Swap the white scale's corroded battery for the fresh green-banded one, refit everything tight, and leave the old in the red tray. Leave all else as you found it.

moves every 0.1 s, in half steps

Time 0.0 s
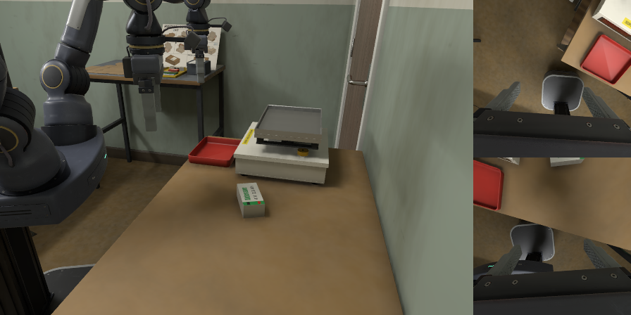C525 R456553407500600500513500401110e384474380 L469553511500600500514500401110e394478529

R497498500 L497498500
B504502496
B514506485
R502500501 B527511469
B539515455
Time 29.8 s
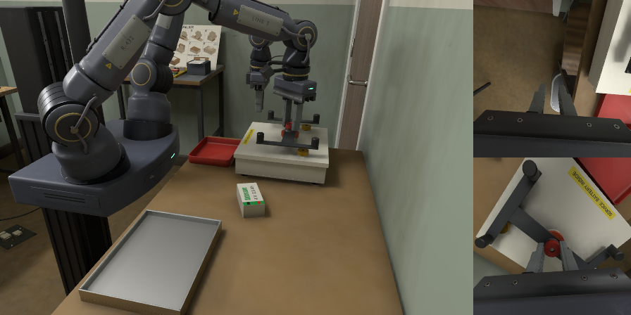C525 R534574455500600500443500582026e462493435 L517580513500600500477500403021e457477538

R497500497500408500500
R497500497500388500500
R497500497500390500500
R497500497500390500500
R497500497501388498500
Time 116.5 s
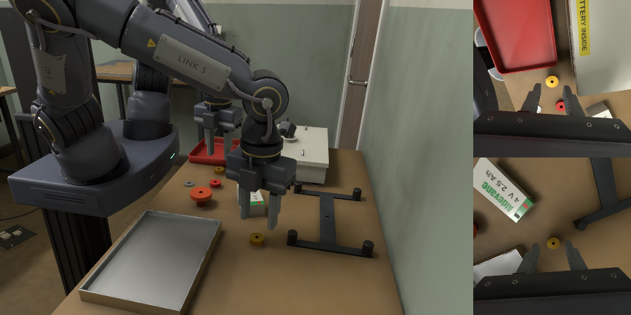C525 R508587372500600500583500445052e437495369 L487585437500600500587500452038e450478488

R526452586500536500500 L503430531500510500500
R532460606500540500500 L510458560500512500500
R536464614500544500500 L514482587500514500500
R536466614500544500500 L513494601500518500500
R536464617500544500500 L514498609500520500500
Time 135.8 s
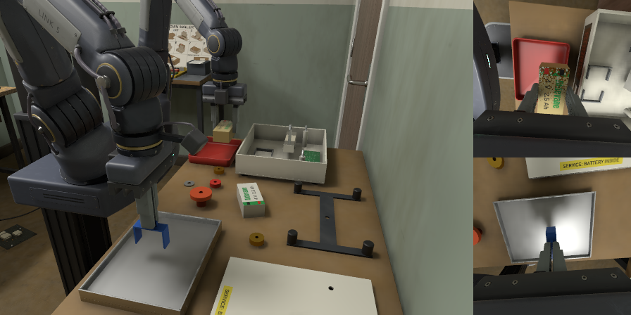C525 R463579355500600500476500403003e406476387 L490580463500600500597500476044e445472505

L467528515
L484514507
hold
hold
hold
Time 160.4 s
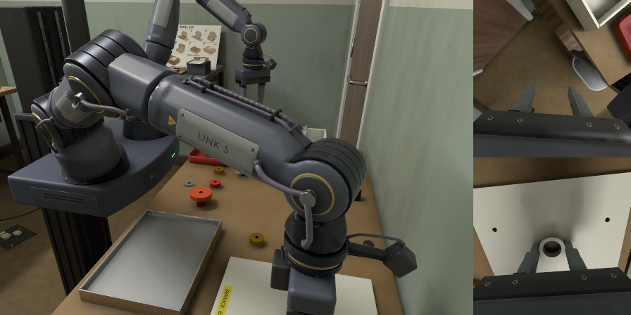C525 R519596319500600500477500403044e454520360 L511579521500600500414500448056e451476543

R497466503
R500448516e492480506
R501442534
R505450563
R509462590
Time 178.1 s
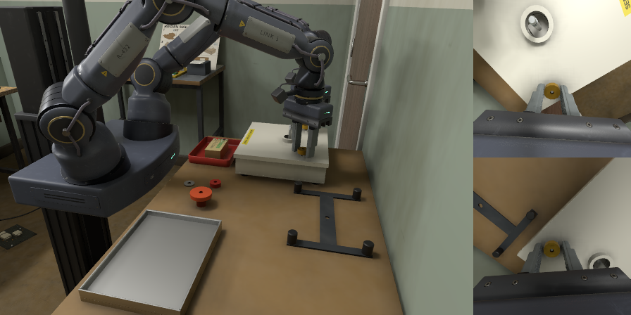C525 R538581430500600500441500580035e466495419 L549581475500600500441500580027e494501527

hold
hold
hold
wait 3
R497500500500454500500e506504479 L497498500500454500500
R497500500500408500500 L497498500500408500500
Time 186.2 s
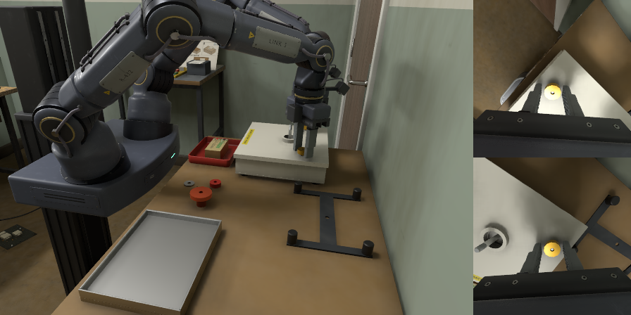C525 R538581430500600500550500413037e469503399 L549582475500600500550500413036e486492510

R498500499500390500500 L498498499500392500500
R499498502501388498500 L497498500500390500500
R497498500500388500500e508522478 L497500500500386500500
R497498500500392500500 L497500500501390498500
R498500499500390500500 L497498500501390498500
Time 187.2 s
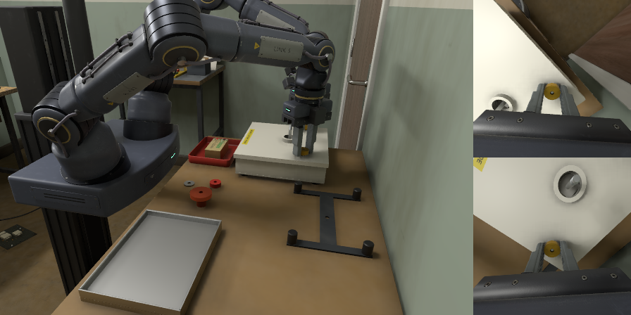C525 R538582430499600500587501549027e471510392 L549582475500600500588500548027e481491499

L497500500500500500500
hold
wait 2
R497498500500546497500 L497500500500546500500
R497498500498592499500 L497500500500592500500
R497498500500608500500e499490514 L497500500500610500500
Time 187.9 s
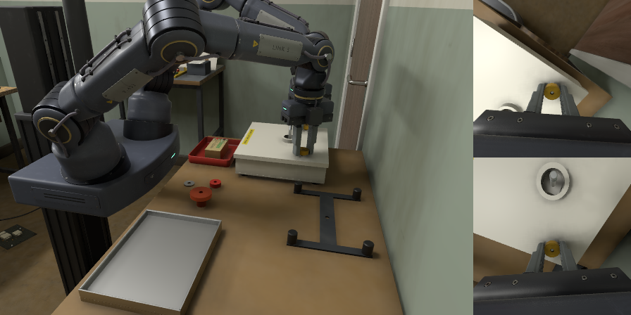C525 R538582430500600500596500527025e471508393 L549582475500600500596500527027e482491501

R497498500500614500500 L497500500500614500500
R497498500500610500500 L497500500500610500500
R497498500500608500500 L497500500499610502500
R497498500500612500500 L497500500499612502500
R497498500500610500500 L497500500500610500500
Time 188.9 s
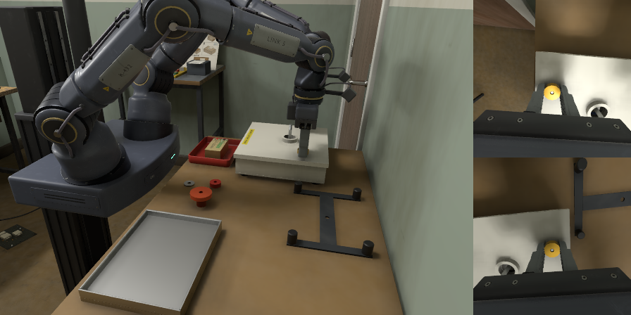C525 R538582430500600500476500403025e468500404 L549582475500600500476500403027e488494515

R497498500500612500500 L497500500500612500500
R497498500500612500500 L497500500500612500500
R497498500500610500500e500494518 L497500500500610500500
R497498500500608500500 L497500500500608500500
R497498500500610500500 L497500500500610500500e517520524
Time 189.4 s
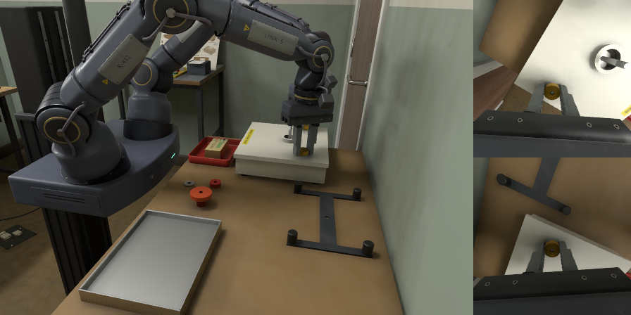C525 R538582430500600500404500472025e467497410 L549582475500600500404500472027e491497521

R497498500500612500500 L497500500500612500500
R497498500500614500500 L497500500500614500500
R497500500500610500500 L497500500500610500500
R497498500500602500511 L497500500500602500510
R497498500500566500500 L497500500500566500500
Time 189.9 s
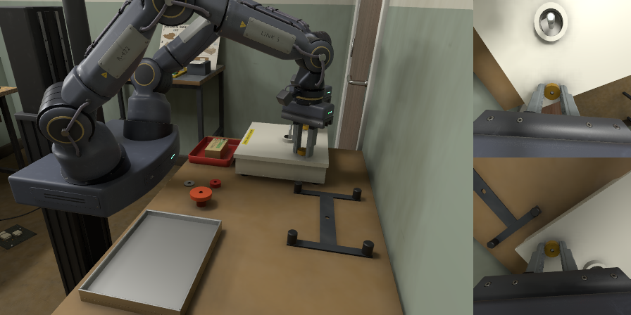C525 R538582430500600500433500574025e466495417 L549582475500600500433500574027e494501527

R497498500500528500500 L497500500500528500500
hold
hold
hold
hold
hold
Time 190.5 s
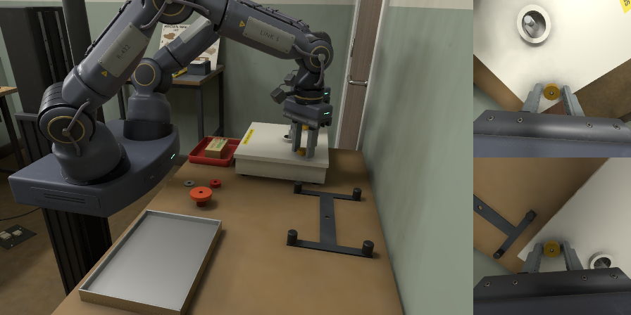C525 R538582430500600500443500582036e465495418 L549582475500600500443500582037e494502527

R497500500500454500500 L498498499500454500500
R497500500500408500500 L498498499500408500500
R498498499500390500500e507510467 L498496499500390500500
R498498499500388500500 L497496500500388500500
R498498499500386500500 L499498502500386500500
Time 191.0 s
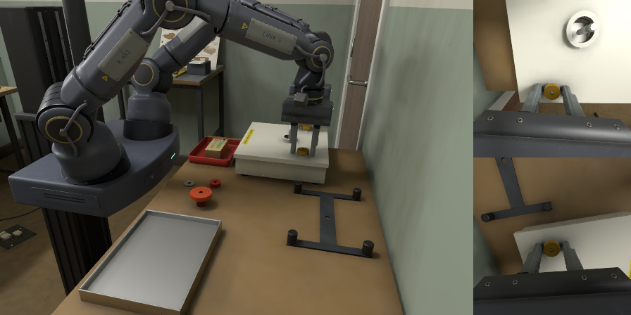C525 R538582430500600500402500521036e466496412 L549582475500600500402500521037e492499523

R497498500500390500500 L497500500500390500500
R497498500500392500500 L498498499500392500500
R498500499500390500500 L497498500500390500500
R498500499500388500500 L497498500500388500500e494494482
R497498500500386500500 L497498500500386500500
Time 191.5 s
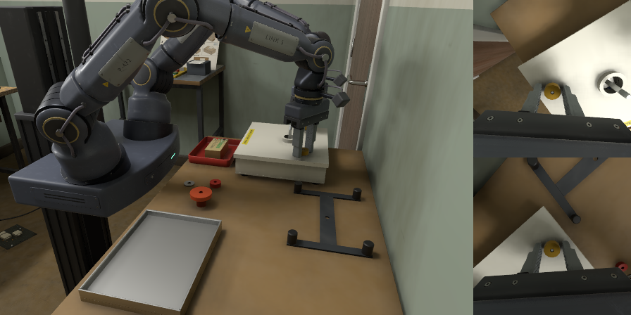C525 R538582430500600500433500425036e467499406 L549582475500600500433500425037e489495518

R497498500500392500500 L500498500500390500500
R497498500500388500500e510518472 L498498499500388500500
R498500499500386500500 L497498500500388500500
R498500499500388500500 L497498500500388500500
R499500502500390500500 L497498500500388500500
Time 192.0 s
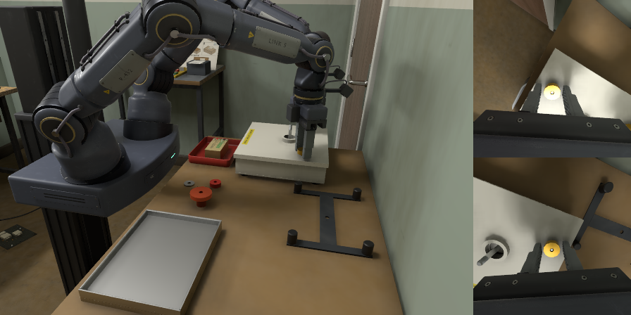C525 R538582430500600500531500405036e469502399 L549582475500600500531500405037e486493511

R497498503500390500500 L497498500500390500500
R497498500500390500500 L499498502500390500500
R497498500500388500500 L497498500500388500500
R498500499500390500500e509524479 L498498499500392500500
R497498500500390500500 L497500500500392500500
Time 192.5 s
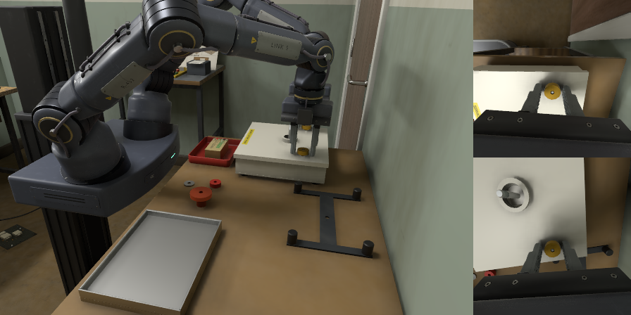C525 R538582430500600500595500469036e470507394 L549582475500600500595500469037e483491504

R498498499500392500500 L497500500500392500500
R497498500500398500464 L499498502500398500463
R499500502500432500500 L499498502500432500500
R499500502500472500500 L497498500500472500500
hold
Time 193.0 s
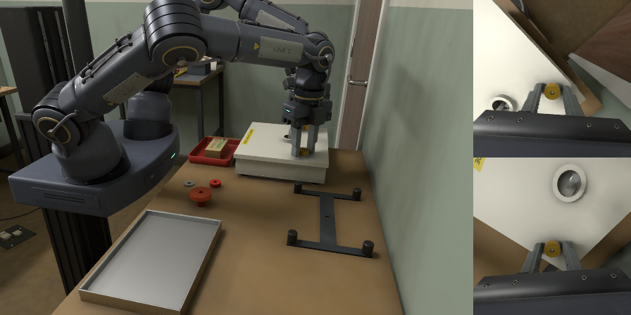C525 R538582430500600500588500548035e471510392 L549582475500600500588500548036e481491498

hold
hold
hold
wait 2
R497498500500546500500 L497498500500546500500
R497498500500594500500 L497500500500592500500
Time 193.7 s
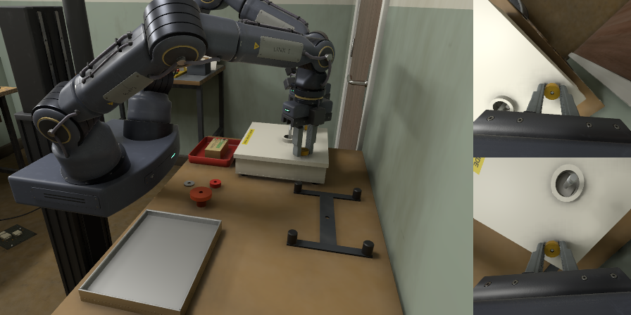C525 R538582430500600500593500537026e471509392 L549582475500600500593500537025e481491499

R497498500498612499500e497488513 L497500500500612500500
R497498500498610499500 L497500500500612500500
R497498500500610500500 L497500500500610500500
R497498500500610500500 L497500500500610500500
R497498500500610500500 L497500500500610500500e517512532
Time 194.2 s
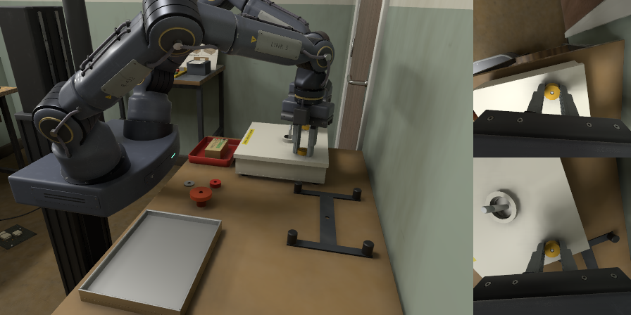C525 R538582430500600500578500438025e470505397 L549582475500600500578500438025e484492507

R497498500500610500500 L497500500500610500500
R497498500500612500500 L497500500500612500500
R497498500500612500500 L497500500500612500500
R497498500500610500500 L497500500500610500500
R497498500500610500500e499492517 L497500500500610500500
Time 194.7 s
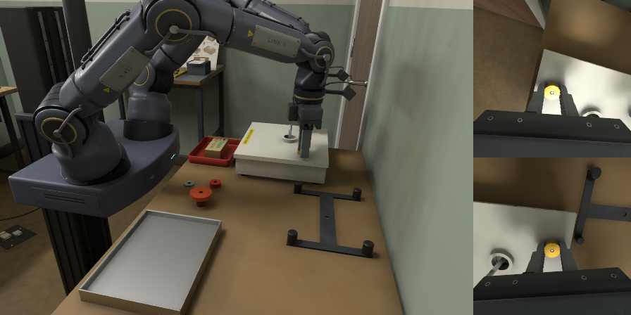C525 R538582430500600500486500401025e468501403 L549582475500600500485500401025e488494515

R497498500500610500500 L497500500500610500500
R497500500500612500500 L497500500500612500500
R497500500500612500500 L497500500500612500500
R497500500500612500500 L497500500500610500500
R497500500500612500500 L497500500500612500500
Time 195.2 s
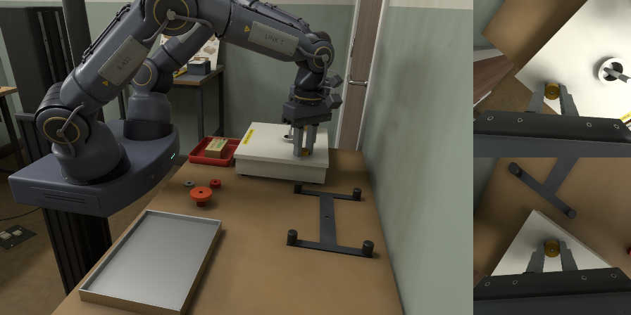C525 R538582430500600500407500463025e467497409 L549582475500600500407500463025e491497520

R497500500500610500500 L497500500500610500500
R497500500500612500500e501496521 L497500500500612500500
R497500500500608500500 L497500500500610500500
R497500500500610500500 L499500502500610500500
R497500500500606500511 L499500502500604500511
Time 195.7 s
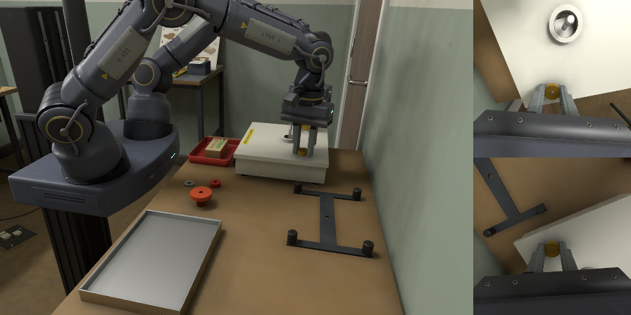C525 R538582430500600500421500561025e466495415 L549582475500600500421500561025e493500526

R497500500500566500500 L499500502500566500500
R497500500500526500500 L499500502500526500500
L499500502500506500500
hold
hold
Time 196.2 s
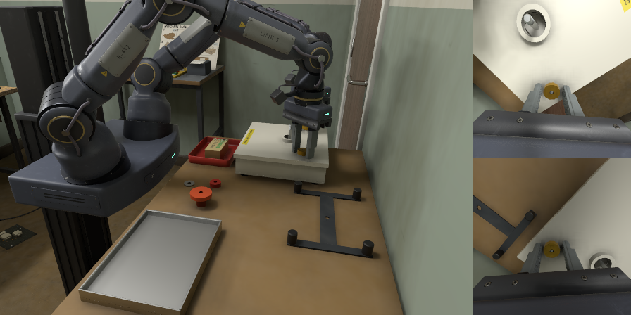C525 R538582430500600500443500582036e466495418 L549582475500600500443500582036e494502527

hold
hold
R498498499500454500500 L498498499500454500500
R498498499500408500500 L498498499500408500500e496492486
R498498499500392500500 L498498499501392498500
R499498502500390500500 L497498500501390498500
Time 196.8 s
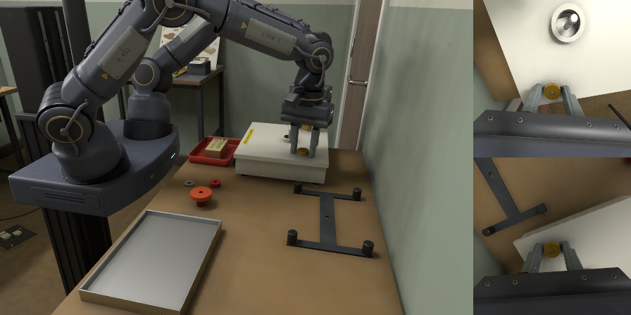C525 R538582430500600500409500541036e466496414 L549582475500600500409500541036e493500525

R497498500500388500500e505514468 L497496500500386500500
R497498500500390500500 L497498500500390500500
R498498499500388500500 L498498499500388500500
R498498499500388500500 L498498499500388500500
R497498500500390500500 L497498500500390500500
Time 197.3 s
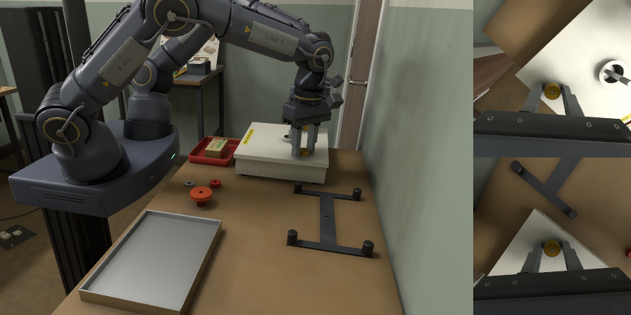C525 R538582430500600500413500450036e467498407 L549582475500600500413500450036e490496519

R497498500500390500500 L497498500500390500500
R497498500500388500500 L497498500500388500500
R497500500500390500500e509518474 L498498499500390500500
R498500499500388500500 L498498499500388500500
R498498499500388500500 L497498500500388500500
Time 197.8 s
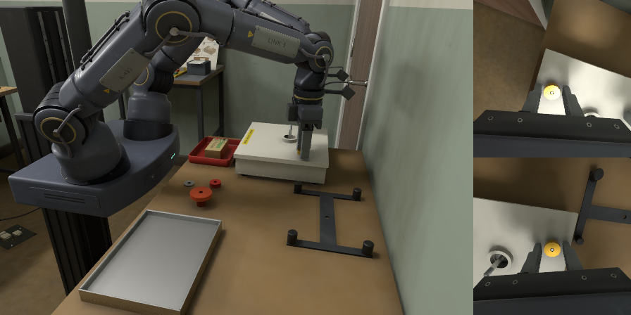C525 R538582430500600500510500401036e468502400 L549582474500600500511500401036e487493512

R499498502500390500500 L497498500500392500500e495496481
R497498503500388500500 L497498500500388500500
R497500500500388500500 L500498500500386500500
R498498499500390500500 L497498500500390500500
R498498499500388500500e509524479 L497498500500388500500
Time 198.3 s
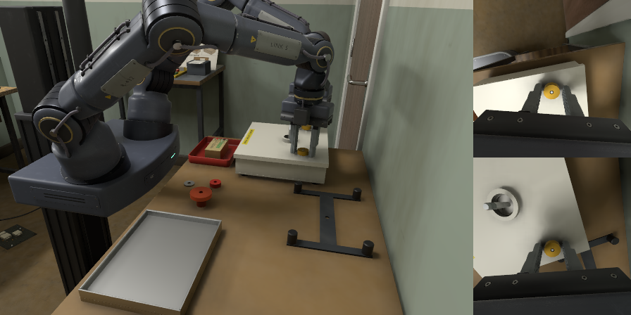C525 R538582430500600500591500459036e470505395 L549582475500600500591500459036e484491506

R497498500500390500500 L497500500500392500500
R497500500500390500500 L498500499500390500500
R497498500500398500464 L498498499500398500464
R499498502500434500500 L499498502501434498500
R499498502500472500500 L499498502501472498500
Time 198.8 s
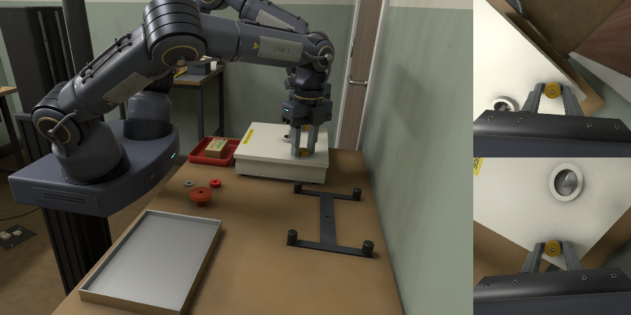C525 R538582430500600500589500545036e471510391 L549582474500600500589500546035e481491499

L497498500500494500500
hold
hold
hold
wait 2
R498500499500546500500 L497498500500546500500
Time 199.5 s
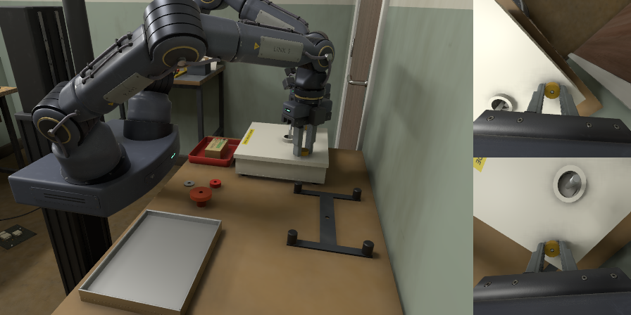C525 R538582430500600500588500548025e471510391 L549582474500600500588500548025e481491499

R498500499500592500500 L497498500500592500500
R498500499500610500500e497490513 L497498500500610500500
R497500500500612500500 L497498500500612500500
R497500500500612500500 L499498502500612500500
R497500500500612500500 L499498502500612500500
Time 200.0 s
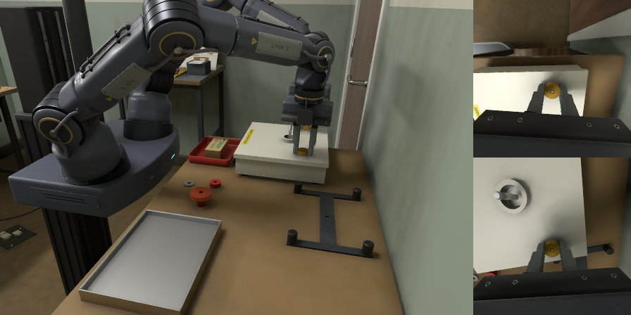C525 R538582430500600500590500456025e470506395 L549582474500600500590500456025e484492506

R497500500500612500500 L499498502500612500500
R496500499499612502500e499490517 L500498500500612500500
R496500499499612502500 L500498500500612500500
R496500499499610502500 L500500500500610500500
R496500499500612500500 L500500500500612500500
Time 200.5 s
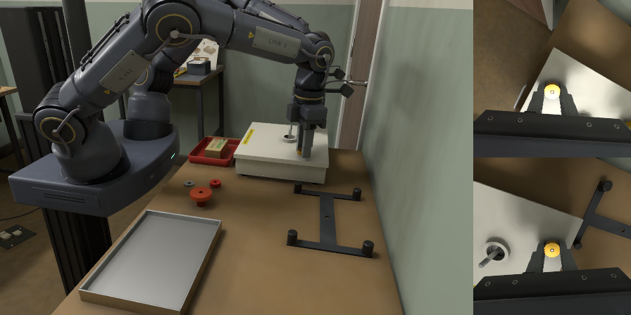C525 R538582430500600500518500402025e469502401 L549582475500600500518500402025e487493513

R497500500500612500500 L500500500500612500500
R496500502499610502500 L501500498500610500500
R496500502499612502500e499494520 L500500497500610500500
R496500502500610500500 L500500497500610500500
R496500502500610500500 L500500497498612499500e518518525
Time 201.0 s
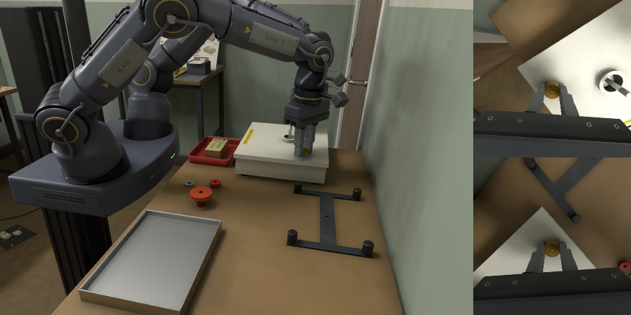C525 R538582430500600500423500436025e467498406 L549582475500600500424500435025e490496519

R496500502500610500500 L500500497498612499500
R496500502500610500500 L498500496498610499500
R496500502500612500500 L498500496500612500500
R496500502500612500500 L498500496500612500500
R499500502500610500500 L498500496499610502500
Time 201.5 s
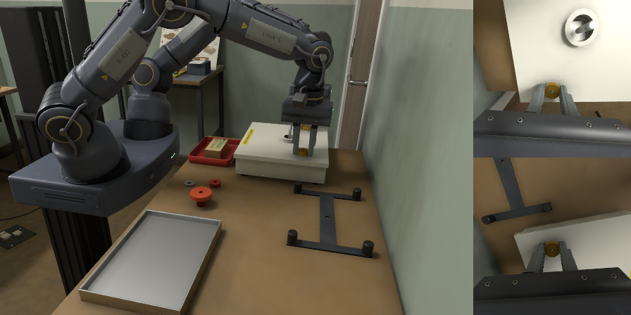C525 R538582430500600500410500543025e466496414 L549582475500600501409500542025e493500525

R499500502500606500511 L498500496499606502511
R499500502500566500500 L497500497499566502500
R499500502500524500500 L495500496499526502500
R499500502500506500500
hold
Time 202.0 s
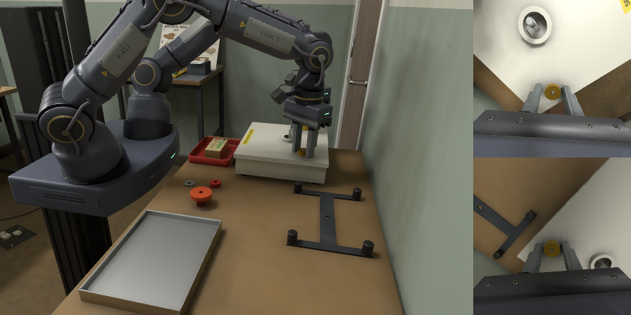C525 R538582430500600500443500582036e466495418 L549582474500600500443500582036e495502527

L499498502
hold
hold
hold
R498498499500454500500 L498498499500454500500
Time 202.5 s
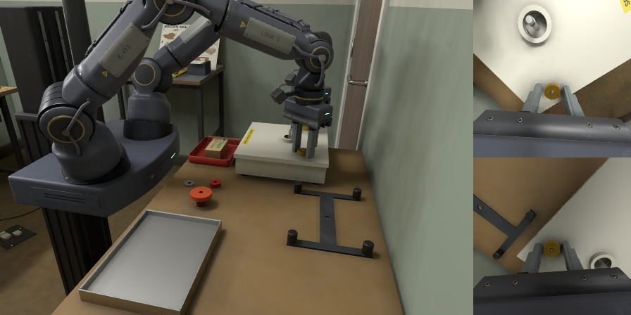C525 R538582430500600500443500582036e466495418 L549582475500600500443500582036e495502527

R498498499500408500500e505508468 L498498499501408498500
R497498497501390498500 L497498497501390498500
R496498499500390500500 L496498499500390500500
R497498500500388500500 L497498500500388500500
R497500500500388500500 L499498502500388500500e493494484
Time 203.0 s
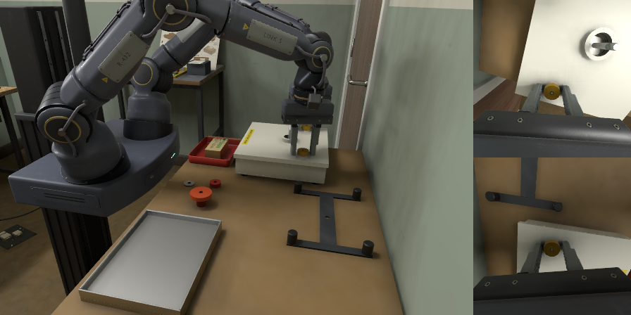C525 R538582430500600500401500490036e467496411 L549582475500600500401500490036e492498522

R498500499500390500500 L498498499500390500500
R497498500500388500500 L497498500500388500500
R497498500500388500500 L497498500500388500500
R497500500500390500500 L497500500500390500500
R498500499500390500500 L498498499500390500500
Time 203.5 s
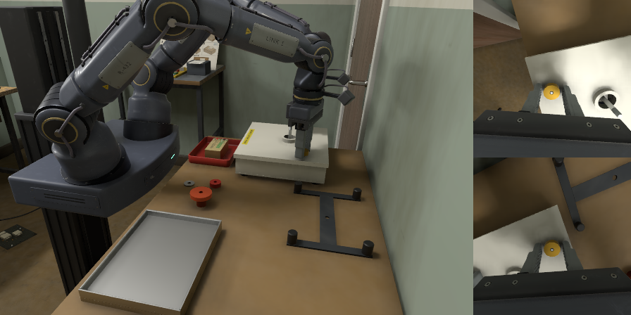C525 R538582430500600500459500409036e467499404 L549582475500600500459500409036e489495517

R498498499500390500500e510518475 L498498499500390500500
R497498500500390500500 L497498500501390498500
R497500500500388500500 L497498500500388500500
R497500500500388500500 L497498500500388500500
R499498502500388500500 L499500502500388500500
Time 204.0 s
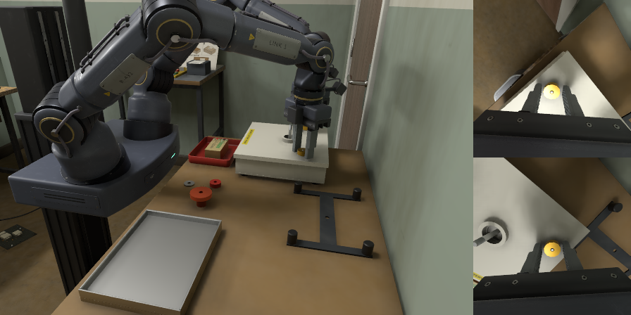C525 R538582430500600500557500418036e469503398 L549582474500600500557500418036e486492510

R499498502500390500500e509522479 L499500502500390500500
R497498500500386500500 L497498500500388500500
R498500499500388500500 L498498499500388500500
R498500499500388500500 L497498500500388500500e495502475
R499498502498388499500 L499498502500388500500
